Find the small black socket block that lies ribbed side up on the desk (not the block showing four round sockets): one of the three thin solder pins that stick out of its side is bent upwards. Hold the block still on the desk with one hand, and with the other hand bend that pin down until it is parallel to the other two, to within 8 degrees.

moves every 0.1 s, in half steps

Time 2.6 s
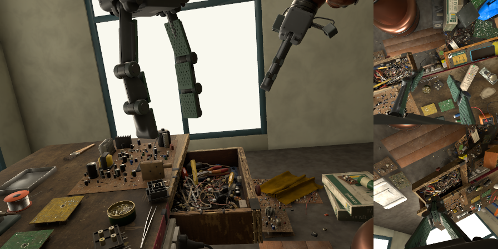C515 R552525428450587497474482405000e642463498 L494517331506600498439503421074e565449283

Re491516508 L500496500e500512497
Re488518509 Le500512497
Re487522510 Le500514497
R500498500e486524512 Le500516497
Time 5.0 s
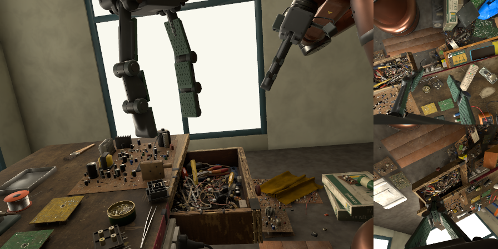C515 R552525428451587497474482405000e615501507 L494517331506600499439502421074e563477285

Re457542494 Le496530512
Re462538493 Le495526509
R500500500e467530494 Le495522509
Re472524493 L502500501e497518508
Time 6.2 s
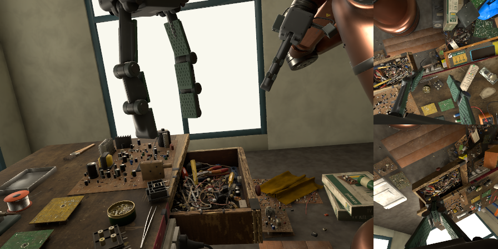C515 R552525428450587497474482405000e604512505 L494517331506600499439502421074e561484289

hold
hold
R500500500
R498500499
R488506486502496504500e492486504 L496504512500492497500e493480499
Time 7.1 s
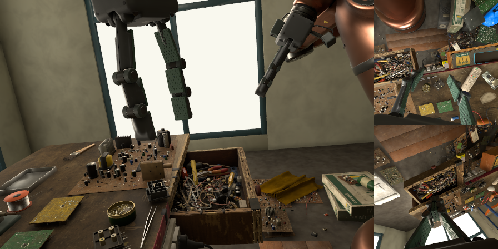C515 R545528421443582495484483403000e600503507 L491519338510599498450503413074e556474289

R423538417505468529500e485502470 L462532577497454490500
R422538415505466529500e491524463 L464534578497454490500
R420538417506466531500e491528463 L465534577497454490500
R419538416505466532500e491520463 L466536575497454490500
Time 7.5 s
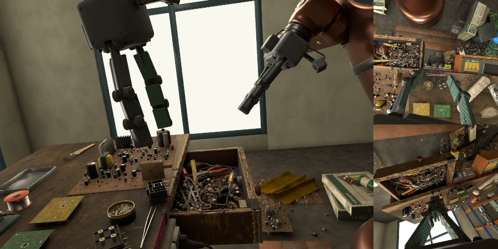C515 R532535406433573486505486401000e597504500 L485526351517599499476504403074e543467295

R420538417505466532500e490516464 L465538574497454490500
R419540418505466532500e491516463 L466542572497454490500
R420542421506466531500e492518458 L467548571497454490500
R417544424506466531500e493522457 L470552568497454490500e444496545
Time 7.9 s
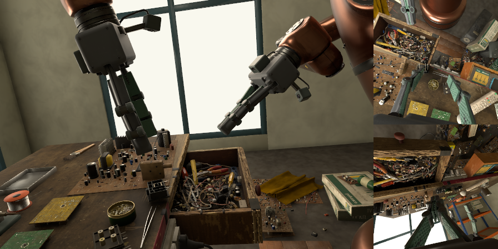C515 R517542392424560475526493404000e595506493 L479533364523597503504502400074e531464304

R416544426505466529500e494524452 L472556562497456490500
R420544434503474522500e495524445 L476560553499468494500
R425542443e492522435 L481562541500482497500
R441534456e494516439 L489552524
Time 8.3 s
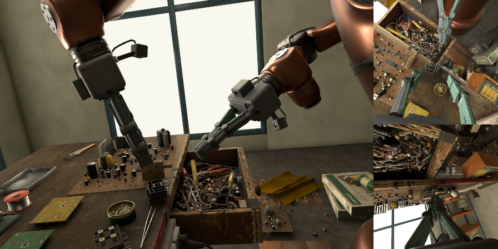C515 R503550381421551465541500409000e594509484 L474543374527596507525500403074e522462311

R455528470e496512451 L493542512
R472516483 L498526506
R488506493
hold
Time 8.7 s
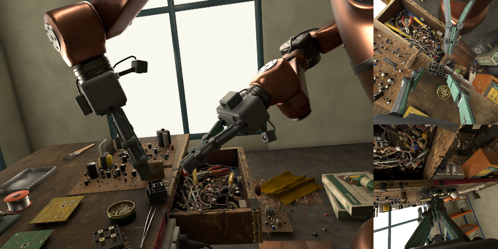C515 R497553377421550464541500409000e593511477 L473549375527596507525500403074e520462314

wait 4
L503498500
hold
hold
hold
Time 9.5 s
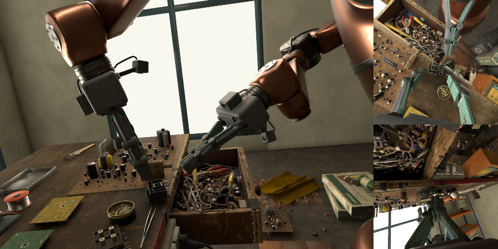C515 R497554377421550464541500409000e593511477 L473549375527596507525500403074e521462313

R494500498 L503506500
R484502495502500501500 L504518501
R471504492 L509532502
R465506490 L510540503502502501500
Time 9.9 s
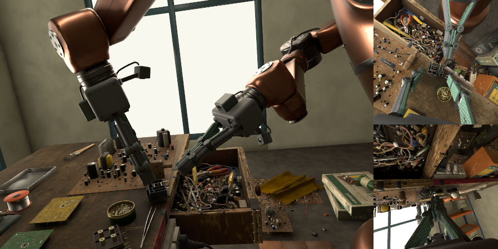C515 R494554376421550465541500409000e593511475 L474553375527596507525500403074e520462314

R463508489 L512542501
R467510490 L512538501
R475512493 L509530502
R482510496 L507522501
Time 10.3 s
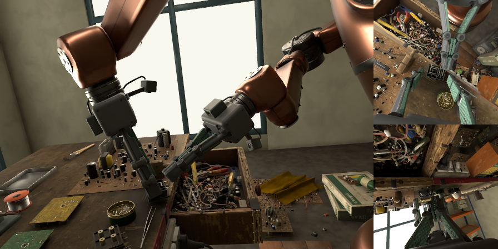C515 R488556374421550465541501409000e592511469 L476559376527596507524501403074e520462314

hold
L503504500
R500500500
L502498501500500500474
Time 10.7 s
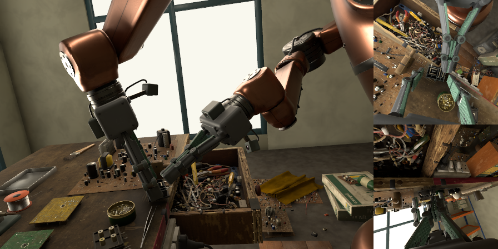C515 R487557374421550464541501409000e592511468 L476560376527596507524501403074e519462315

hold
hold
hold
hold
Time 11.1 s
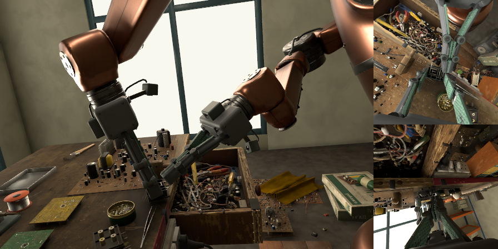C515 R487557374421550464541501409000e592511468 L476560376527596507524501403053e519462315

hold
hold
L501498498499500502492
hold
hold
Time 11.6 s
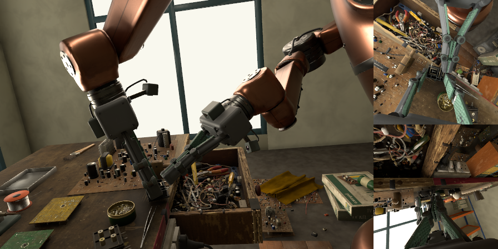C515 R487557374421550464541501409000e592511468 L476560376526596507524500403053e519462315

L502500501
hold
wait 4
R500502500
R500506503497500500500
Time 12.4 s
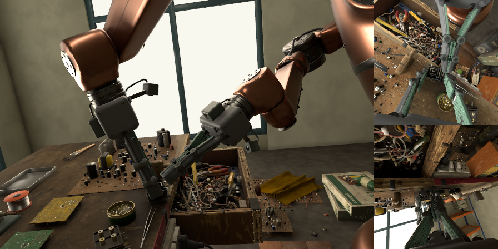C515 R487557374421550465541501409000e592511468 L476560376526596507524500403053e519462315

R502510501e502504501
R503510502
R504510501
R504510501
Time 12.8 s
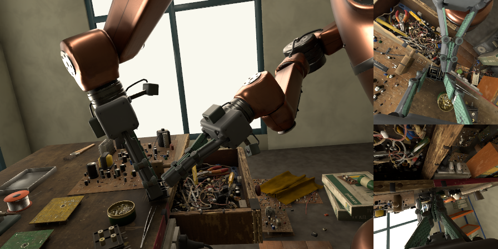C515 R488559374421549464541499409000e593512468 L476560376526596507524500403053e519462315

R504512501
R502512501
R502510501 L500502500
hold
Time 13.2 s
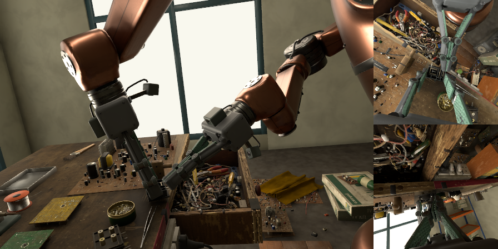C515 R488560374421549464541499409000e593514468 L476560376526596507524501403053e519462315

R500506500
R500504500
R502498501
R502490501
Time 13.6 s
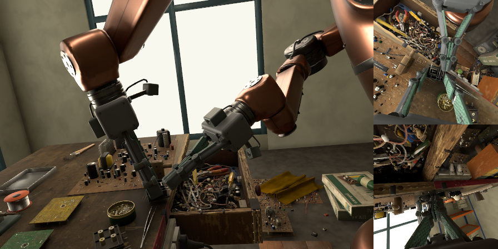C515 R488560374421549464541499409000e593514468 L476560376526596507524501403053e519462315

R503486502
R504484501
hold
hold
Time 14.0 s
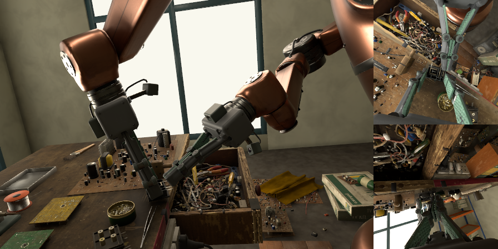C515 R488558375421550464541499409000e593512469 L476560376526596507524500403053e519462315

R500498500
hold
hold
hold
L500498500500500500500
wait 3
R509490505 L502498501500500500521
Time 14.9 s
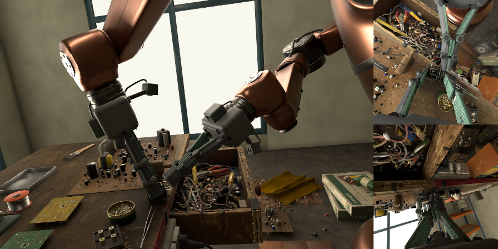C515 R488558375421550464541499409000e593512469 L476560376527596507524500403053e519462315

R518482509
R533466516
R547454522500502500540
R562440528500500500540e499476566 L500488497
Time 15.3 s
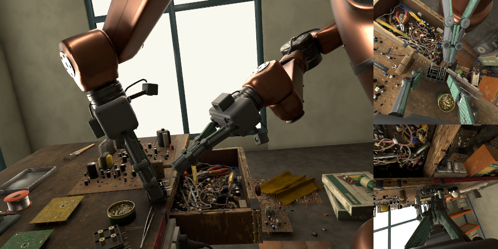C515 R494552377421550464541499409000e593511475 L476560376527596507524500403074e519462315

R571434533500500500540e501470572 L498476499
R574430535500500500540e501468572 L497454498
R572432531500500500540e503472564 L494436498499500502540
R565440528500500500540e505476552 L492418497499500502540
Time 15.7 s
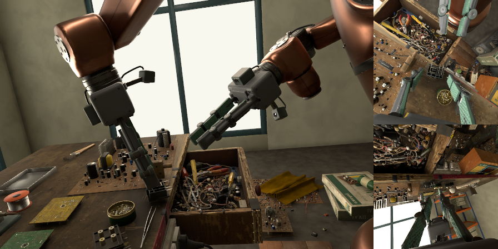C515 R506541383421549464541499409032e593506487 L475552376526596507524501403077e521463313

R553450524500500500540 L491406498500500500540
R541460519500500500540 L491406498500500500540
R530470514500500500540 L491412498498500499540
R521480509500500500540 L493428499498500499540
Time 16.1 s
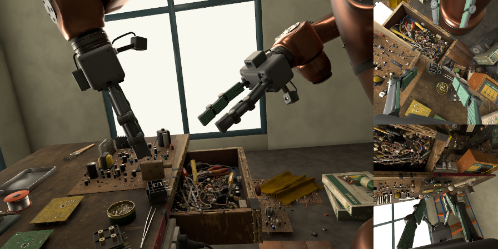C515 R513534386421549464541499409068e594504493 L473537375526596507525500403110e523463311

R515488507500500500540 L496442499500500497533
R509492505500500500540 L498462499
R506496502500500500540 L498478499
R503496500500500500540 L500490500
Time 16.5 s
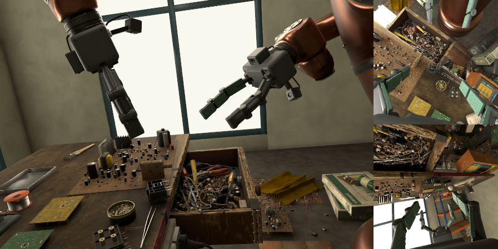C515 R515533387421549464541499409104e595503495 L473530375527596507525500403138e523463311

R500498500500500500539
R500498500
hold
hold
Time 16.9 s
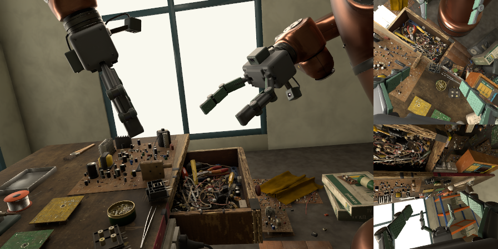C515 R515533387421550464541499409138e595503495 L473530375527596507525500403138e523463311

hold
hold
hold
hold
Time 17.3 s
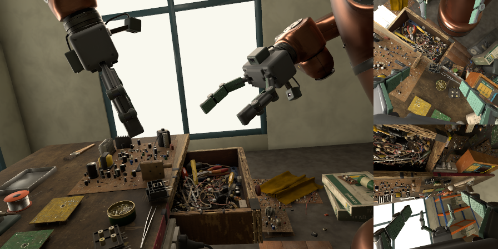C515 R515533387421550464541499409138e595503495 L473530375527596507525500403138e522463311

hold
hold
hold
hold
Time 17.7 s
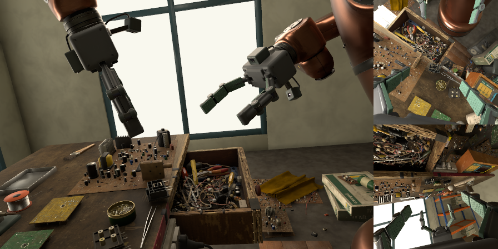C515 R515533387421550464541499409138e595503495 L473530375527596507525500403138e522463311

done
